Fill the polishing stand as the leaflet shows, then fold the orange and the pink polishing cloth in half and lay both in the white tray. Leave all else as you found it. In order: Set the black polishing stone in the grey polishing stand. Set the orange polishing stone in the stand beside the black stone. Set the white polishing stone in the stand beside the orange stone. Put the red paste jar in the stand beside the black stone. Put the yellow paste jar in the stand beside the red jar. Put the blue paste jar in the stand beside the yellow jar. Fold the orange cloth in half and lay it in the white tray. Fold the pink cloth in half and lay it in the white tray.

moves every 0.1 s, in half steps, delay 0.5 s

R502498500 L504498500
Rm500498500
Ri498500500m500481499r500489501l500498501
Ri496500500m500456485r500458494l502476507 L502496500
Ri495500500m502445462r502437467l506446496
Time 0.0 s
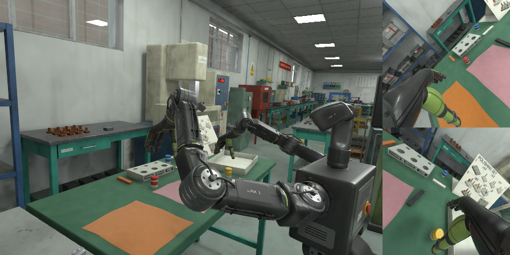C509 R548586564500600501432500573096t515488623i521606624m504606625r487607622l472604602e634569560 L480559462500600499568499427096t515512623i521394624m504394625r487393622l472396602e510558387

Rm502459456r503449447l507439468
Ri498500500m502482469r502477457l505461455
Rl501489465
Rm500499494r500500496l500500486
Rm500500495r500500498l500502495
R504494500r500500498l500501497 L504492500
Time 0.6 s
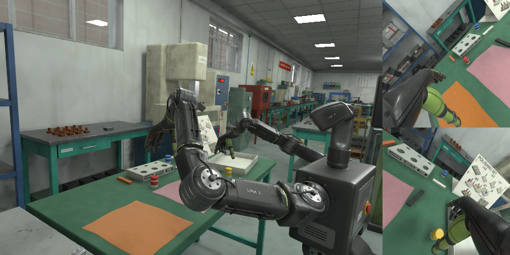C509 R548586564500600501432500573073t515488623i516605624m505548591r489543591l477550598e634569560 L480559462501600499568499427096t515512623i521394624m504394625r487393622l472396602e510558387

R504482500r500500498e500484500 L504480500e500484500
R504464500r500500498e500466500 L504466500e500468498
R502450500r500500498l501500499e498454500 L502452500e500456500
R502444500e498450498 L502444500e500452504
R502450500r500500499e498454498 L502448500e500454504
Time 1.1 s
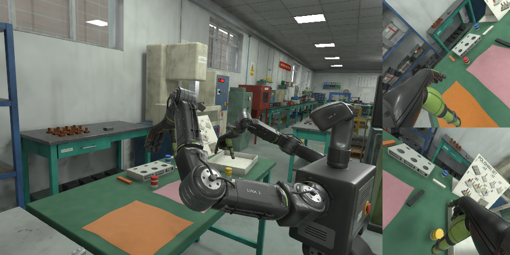C509 R548586564501600501432500573072t515488623i516605624m506543575r490540570l478539562e634569560 L480559462501600499568499427096t515512623i521394624m504394625r487393622l472396602e510558387

R504456500e500460500 L504454500e500458502
R504460500e500462500 L504458500e500462500
R504460500r500501499e500462500 L504460500e500462500
R502464500e500464500 L504464500e500464500
R502466500e500466500 L502466500e500466498
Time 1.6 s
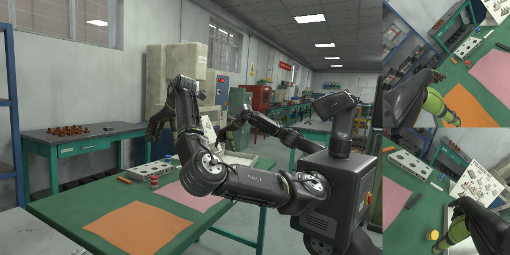C509 R548574564500600501432500573072t515488623i515605624m506544574r490540567l479539560e633559560 L480548462501600499568499427096t515512623i521394624m504394625r487393622l472396602e510549387

R502474500e502472502 L502474500e500470494
hold
R504498500
hold
L504494500
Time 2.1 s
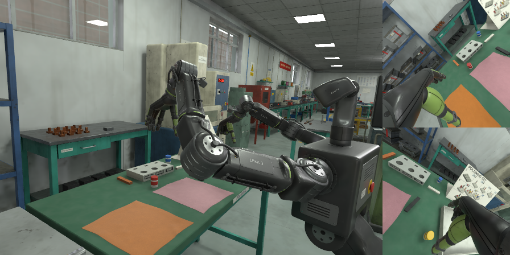C509 R548564564500600501432500573072t515488623i515605624m506544574r490540566l479539560e634549560 L480538462501600499568499427096t515512623i521394624m504394625r487393622l472396602e510539387

hold
B501501502
B505504511
B512509525
B518515540
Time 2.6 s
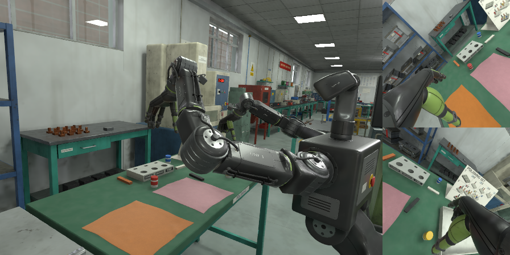C509 R548563564501600501432500573072t515488623i515605624m506544574r490540566l479539560e634545560 L480536462501600499568499427096t515512623i521394624m504394625r487393622l472396602e510535386

B524520553
B528524563
B531527569
B532529573
B532529573
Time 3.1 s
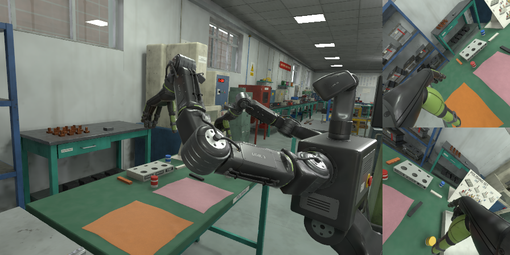C509 R535562560500600500427500569072t515488623i515605624m506544574r490540566l479539560e620545561 L475535453500600499573499432096t515512623i521394624m504394625r487393622l472396602e508535379

B531527570
B528524563
B524521554
B519516543
B513510529
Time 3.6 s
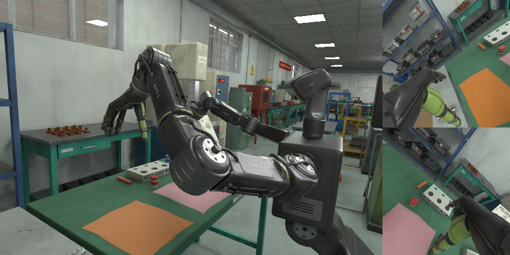C509 R491563536500600501414500550072t515488623i515605624m506544574r490540566l479539560e579545558 L455536418501600499587499450096t515512623i521394624m504394625r487393622l472396602e506535357

B506505513
hold
hold
hold
hold
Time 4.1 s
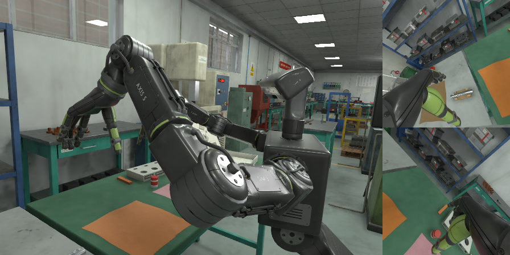C509 R457563506500600501405500532072t515488623i515605624m506544574r490540566l479539560e537545545 L447536384501600500595499469096t515512623i521394624m504394625r487393622l472396602e509535333

hold
hold
hold
hold
R511504509500510498500t500509502i500491502
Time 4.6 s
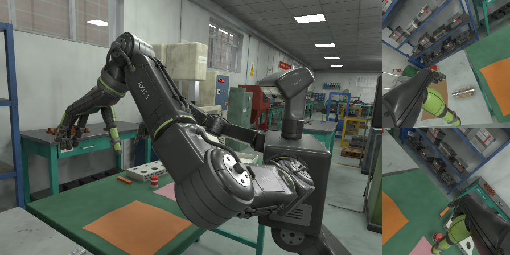C509 R456562505500600501405500531072t515488623i515605624m506544574r490540566l479539560e533545543 L447535383501600499595499470096t515512623i521394624m504394625r487393622l472396602e510535331

R519512519502520496500t500512501i500489501
R527518527502528492500t500512501i500487501
R532522532501534490500t500511500i500489500e511492509 L502498502
R534524536501536490500t500511500i500488500e515482513
R536522536501538490500t500511500i500488500e519470513
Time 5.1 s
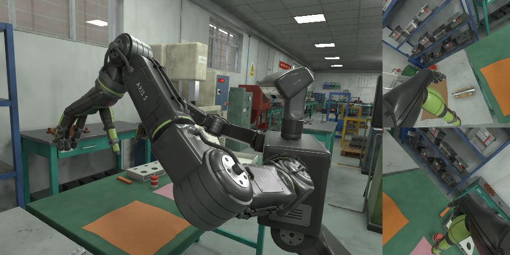C509 R456563505500600501405500531071t515488623i515605624m506544574r490540566l479539560e533545543 L447536382501600500595499470096t515512623i521394624m504394625r487393622l472396602e510535331

R536522536501538490500t500511500i500488500e519466511
R536522538503538490500t500510500i500495500e518468509
R536520536503536490500t500503500i500496500e516464505
R536520536501536490500t500506499i500491499m500500499r500500499l500500499e516468505
R536520538501536490500t500502500i500498500m500500501r500499500l500499500e514470503
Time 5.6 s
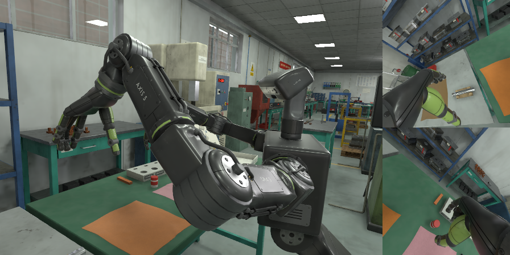C509 R464569513509600501420507560039t515509625i516582625m506544574r490540566l479539560e536542546 L447536382501600500595499470096t515512623i521394624m504394625r487393622l472396602e510535331

R534522538501536490500t500509499i500491499m500500499r500500499l500500499e514470501
R534522538501538490500t499500500i500503500m500500501r500500501l500500501e512470497
R536520536501538490500t500499500e512472497
R536520538503536490500i499505500e512474497
R534520538503536490500e510474495
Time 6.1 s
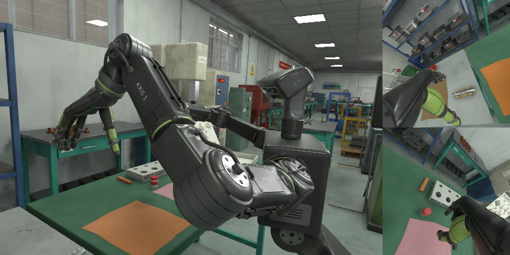C509 R473575522517599498444511582024t515518624i516572625m506543574r490540566l479540559e540535548 L447536382501600500595499470096t515512623i521394624m504394625r487393622l472396602e510535331

R536520538501538490500e508476494
R536520536501538490500r500500499l500500499e506480494
R534522536501536490500e504494500
R534522536501536490500
R536524538501536490500
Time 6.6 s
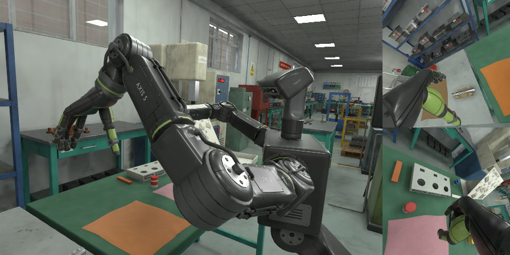C509 R482581532524597493476513596024t515520624i515574625m506543574r490540567l478539560e544527549 L447536382501600500595499470096t515512623i521394624m504394625r487393622l472396602e510535331

R536524538503536490500
R536522536503536490500
R536524536501536490500
R536526536502538492500
R534526534502536492500
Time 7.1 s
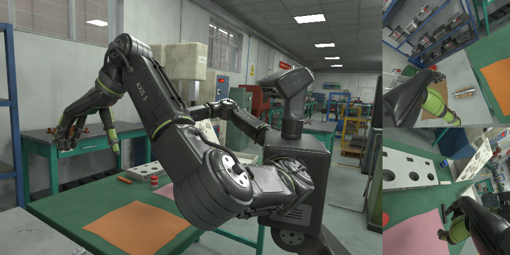C509 R492588543529594484515512598024t515519624i515574625m506543574r490540566l478539559e546525550 L447536382501600500595499470096t515512623i521394624m504394625r487393622l472396602e510535331

R534528534501536490500
R534530534501538490500
R534532532501536490500
R532534528501534490500
R529536525502528494500e502518508
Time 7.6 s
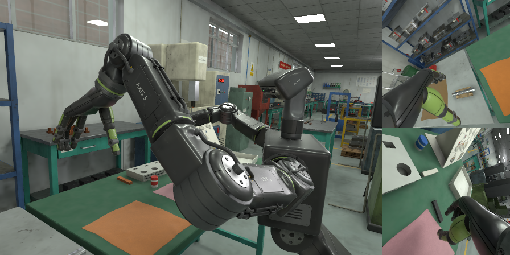C509 R500594551530593477546508589024t515519624i515574625m506543574r490540566l478539559e548529553 L447536382501600500595499470096t515512623i521394624m504394625r487393622l472396602e510535331

R525536521502518496500
R517524513500508498500
R510514507
R506506502
hold
